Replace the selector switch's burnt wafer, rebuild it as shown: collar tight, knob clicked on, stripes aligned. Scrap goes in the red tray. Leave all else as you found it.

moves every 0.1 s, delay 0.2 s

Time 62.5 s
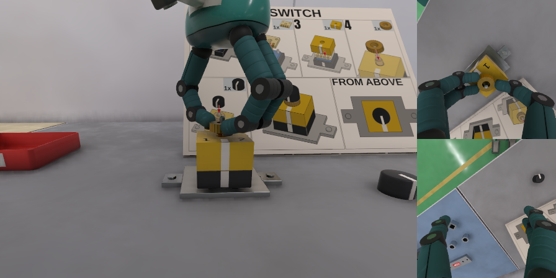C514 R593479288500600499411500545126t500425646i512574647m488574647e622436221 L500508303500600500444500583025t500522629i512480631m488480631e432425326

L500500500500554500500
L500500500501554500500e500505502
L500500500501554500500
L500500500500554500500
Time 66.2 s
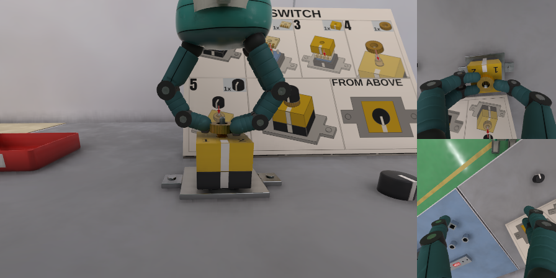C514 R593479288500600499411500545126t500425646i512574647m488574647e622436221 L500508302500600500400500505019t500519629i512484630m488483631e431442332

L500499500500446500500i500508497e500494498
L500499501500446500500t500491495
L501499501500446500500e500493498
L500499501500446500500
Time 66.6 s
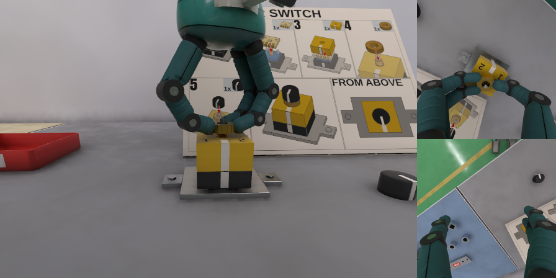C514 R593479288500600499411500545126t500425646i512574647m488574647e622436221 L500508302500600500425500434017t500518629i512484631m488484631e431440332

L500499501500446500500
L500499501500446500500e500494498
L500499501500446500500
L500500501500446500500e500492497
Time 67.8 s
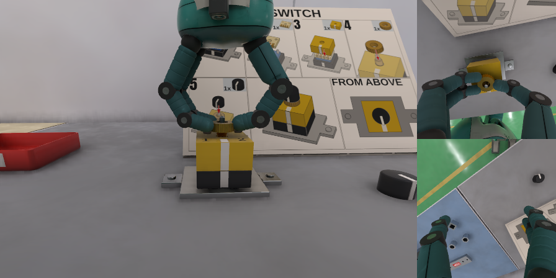C514 R593479288500600499411500545126t500425646i512574647m488574647e622436221 L500508302501600500600499500017t500519629i512485631m488484631e432432329

L499500500500446501500e501493498
L499499500499446500500
L499499500500446500500
L499500500500446500500e501491496
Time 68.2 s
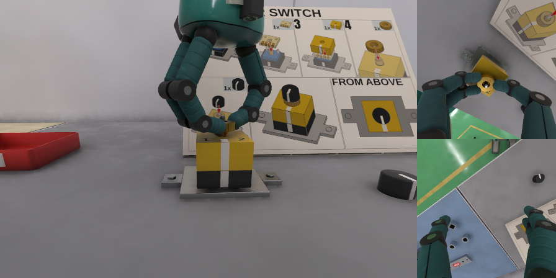C514 R593479288500600499411500545126t500425646i512574647m488574647e622436221 L500508302500600500569500573017t500519629i512484631m488484631e432430328

L499500500500446500500
L499500499500446500500
L500500500500446500500
L500500500500446500500e500492497
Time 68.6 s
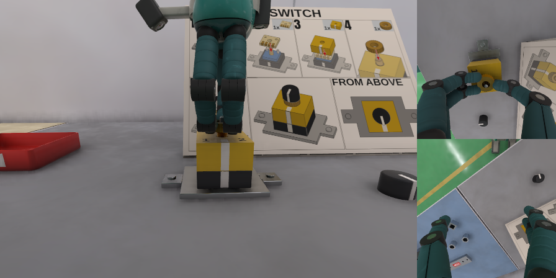C514 R593479288500600499411500545126t500425646i512574647m488574647e622436221 L500507303500600500495500600017t500519629i512484631m488484631e432427327

L500499499500449500500
L500498499500468500500
L500497500
L500496500
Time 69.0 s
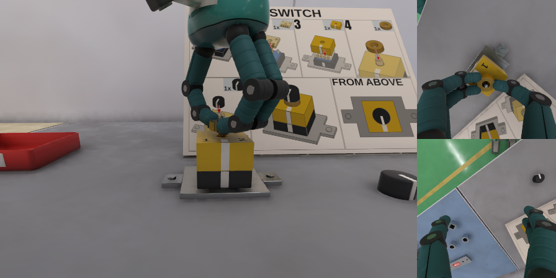C514 R593479288500600499411500545126t500425646i512574647m488574647e622436221 L500507303500600500428500569017t500519629i512484631m488484631e433424325

L500496500500500500500
hold
hold
hold
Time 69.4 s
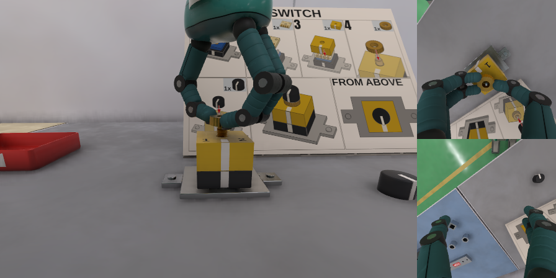C514 R593479288500600499411500545126t500425646i512574647m488574647e622436221 L500506303500600500425500566017t500518629i512484631m488484631e432424325

L500491499500505500500
L502484499500510500500
L507484497500512500500
L512488495500513500500
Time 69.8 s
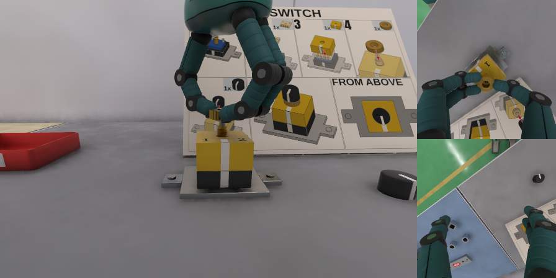C514 R593479288500600499411500545126t500425646i512574647m488574647e622436221 L501501302500600500432500573017t500518629i512484631m488484631e432423324

L519494492500515500500e520494500
L523498490500516500500e528495500
L526500490500517500500e530498501
L526500490500518500500e530500501
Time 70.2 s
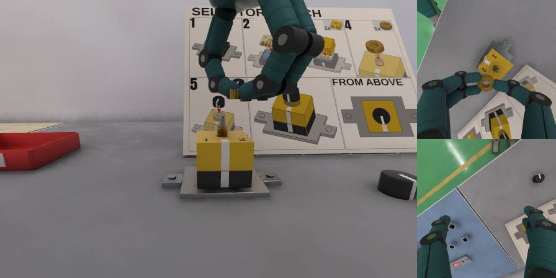C514 R593479288500600499411500545126t500425646i512574647m488574647e622436221 L509499299500600500450500587017t500518629i512484631m488484631e440420324

L525502490500517500500e529501500
L524505490500517499500
L523510491500517500500
L521513492500517500500
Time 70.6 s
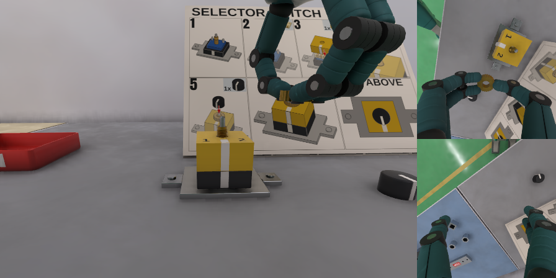C514 R593479288500600499411500545126t500425646i512574647m488574647e622436221 L519500295500600500472500596017t500518629i512484631m488484631e453421324

L517518493499517500500
L513522495500518499500
L509525497500517499500
L505526498500517500500
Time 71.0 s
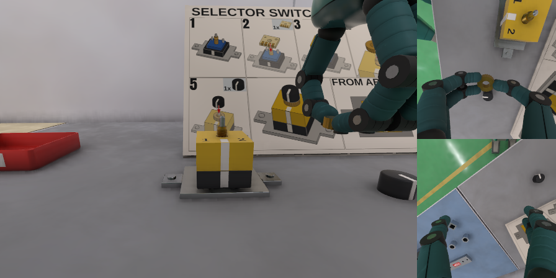C514 R593479288500600499411500545126t500425646i512574647m488574647e622436221 L526508291500600500498500600017t500518629i512484631m488484631e463426325

L502526499500517500500
L501525500500516500500t500491496i500508495m500507496e508513503
L500521500500513500500
L500515500500509499500
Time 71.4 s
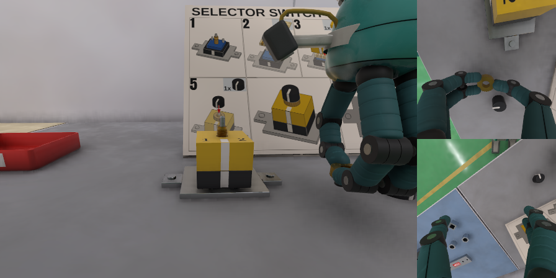C514 R593479288500600499411500545126t500425646i512574647m488574647e622436221 L528519291500600500523500597017t500518629i512484631m488484631e468433327

L500508500500504499500
hold
hold
Lt500493497i500506497m500505498
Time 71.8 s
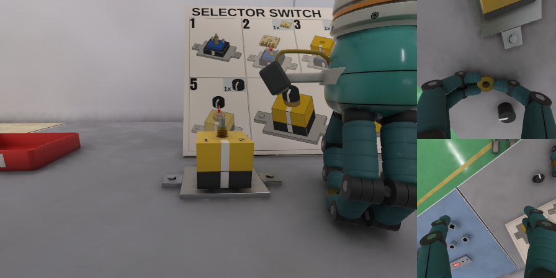C514 R593479288500600499411500545126t500425646i512574647m488574647e622436221 L528523291501600500531500595017t500519629i512484630m488484630e469436328

Lt500498499i500502499m500502499
Lt500501500i500499500m500499500
L499499501t500502500i500498500m500498500
L499492500500504501500t500503500i500497500m500497500
L500483500500510500500t500504500i500496500m500496500
L500476500500515500500t500512501i500487500m500487500
L499473500500517500500t500514505i500481509m500480509
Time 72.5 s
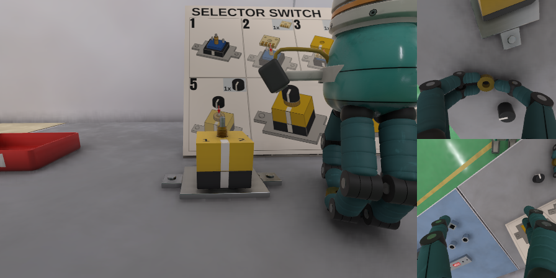C514 R593479288500600499411500545126t500425646i512574647m488574647e622436221 L528521291500600500535500594023t500522629i512481630m488481630e468434327

L499473500500518500500t500515510i500482511m500482511
L497474501500518500500t500511510i500489509m500489509
L493475502500518501500t500506506
L490477504500518501500e485490499
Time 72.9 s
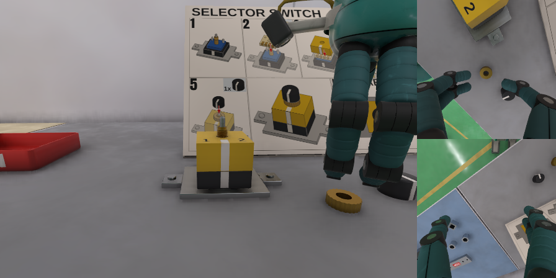C514 R593479288500600499411500545126t500425646i512574647m488574647e622436221 L527509291500600500558500581059t500538637i512462640m488461640e464430327

L486480506500518500500e480492500
L482483507500518500500e476495502
L479487508500518500500
L478491509500518500500
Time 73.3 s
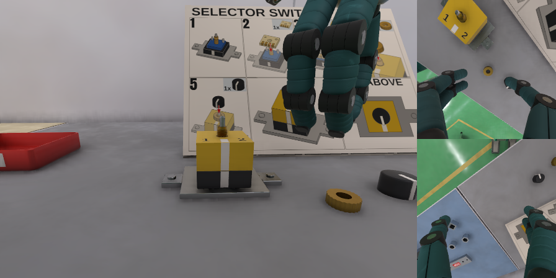C514 R593479288500600499411500545126t500425646i512574647m488574647e622435221 L522500293500600500578500563065t500542641i512460642m488460642e455427327

L476495509500518501500
L476497510500518501500
L476499510500518500500
L476501510500518500500
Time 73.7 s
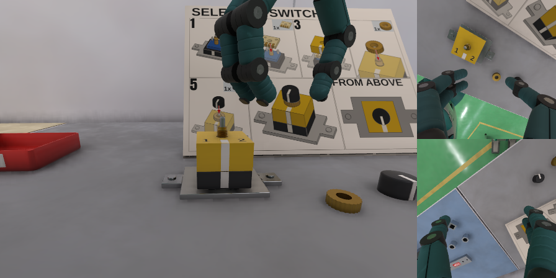C514 R593479288500600499411500545126t500425646i512574647m488574647e622436221 L512496297500600500592500539065t500542641i512460642m488460642e443428328

L477502509500517500500
L480505508500516501500
L487513506500512501500e487506500
L494522503500508500500
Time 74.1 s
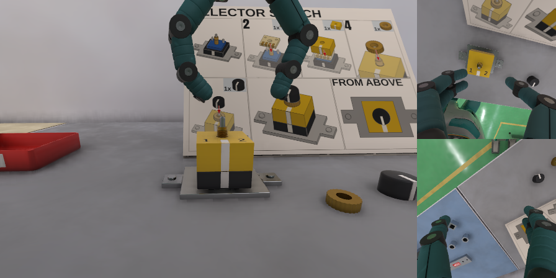C514 R593479288500600499411500545126t500425646i512574647m488574647e622436221 L502497301501600500599499513065t500542641i512460642m488460642e431432329

L498525501500505500500
L499525500
L500522500
L500518500
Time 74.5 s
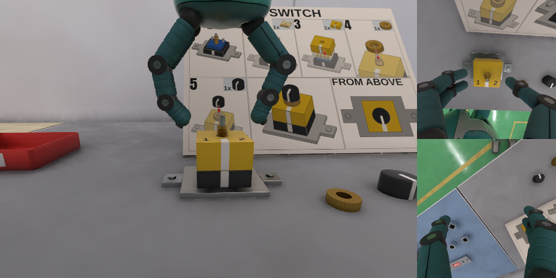C514 R593479288500600499411500545126t500425646i512574647m488574647e622436221 L499506302500600500600500502065t500542641i512460642m488460642e431436330

L500510500
L500504500
hold
hold
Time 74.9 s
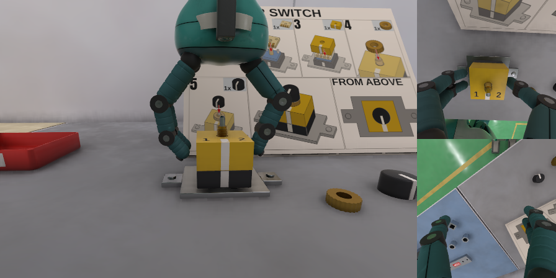C514 R593479288500600499411500545126t500425646i512574647m488574647e622436221 L499512302500600500600500502065t500542641i512460642m488460642e432439331

Lt500498497i500504494m500504494
Lt500495493i500505493m500505493
Li500504493m500504493
Lt500497496i500504493m500504493
Lt500500502i500505495m500505495
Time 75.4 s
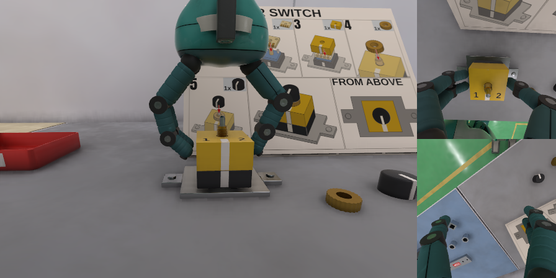C514 R593479288500600499411500545126t500425646i512574647m488574647e622436221 L499512302500600500600500502056t500538636i512465636m488464636e432439331

Lt500504505i500501500m500505497
Lt500499503i500500501m500500501
Lt500495501i500502501m500502501
Lt500492499i500504499m500503500
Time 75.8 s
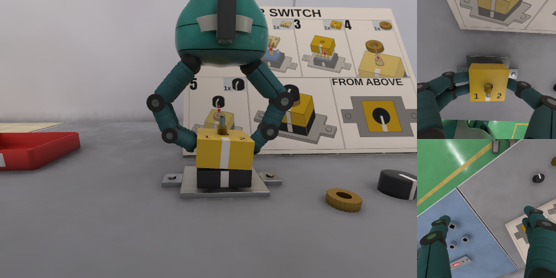C514 R593479288500600499411500545126t500425646i512574647m488574647e622436221 L499512302500600500600500502055t500540638i512467632m488468631e432439331

Li500505499
Lt500493496i500506497m500506497
hold
hold
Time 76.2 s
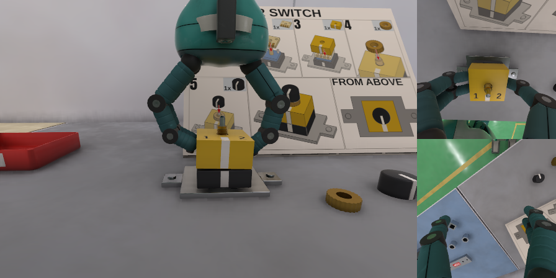C514 R593479288500600499411500545126t500425646i512574647m488574647e622436221 L499512303500600500600500502052t500537638i512468632m488468632e432439331

L500490500
L500479500
L500470499e496483493
L499467500
